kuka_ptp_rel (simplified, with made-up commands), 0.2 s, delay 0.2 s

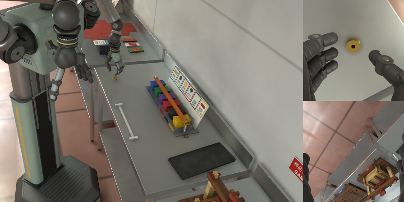R joints -15 147 35 101 -84 54 40, 455 -310 549, 0 0 -100, 0 100 0, 126, tips 0 -75 145, 23 74 147, 0 74 147, -23 74 147. L joints 61 129 -121 129 -36 -14 78, 56 518 79, 0 0 -100, -100 -3 0, 44, tips 0 32 145, 23 -30 146, 0 -30 147, -23 -30 147. Torso joints 820. Base. Camera 1033 -917 1101, -35 74 -58, 86 49 11

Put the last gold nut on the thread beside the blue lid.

R: PTP_REL {A1 -0.06, A2 -0.24, A3 0.04, A4 0.24, A5 0.15, A6 -0.22, A7 0.23}
L: PTP_REL {A1 4.25, A2 -0.43, A3 -3.52, A4 -2.56, A5 -0.15, A6 -0.06, A7 11.62}
SET_torso({t1 1.5})
